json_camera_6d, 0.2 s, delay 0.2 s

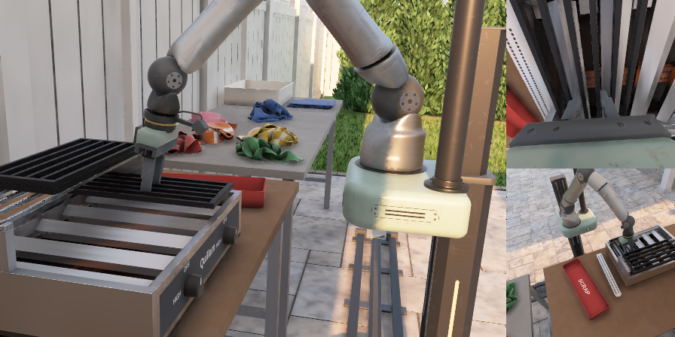R -212 30 1093, -20 94 29, -22 24 -94, 36. Camera 441, 3 -97 -26
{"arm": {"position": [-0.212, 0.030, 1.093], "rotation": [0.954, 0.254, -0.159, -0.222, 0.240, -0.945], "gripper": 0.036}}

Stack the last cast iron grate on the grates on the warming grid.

{"arm": {"position": [-0.146, 0.026, 1.072], "rotation": [0.972, 0.228, -0.048, -0.107, 0.256, -0.961], "gripper": 0.026}}
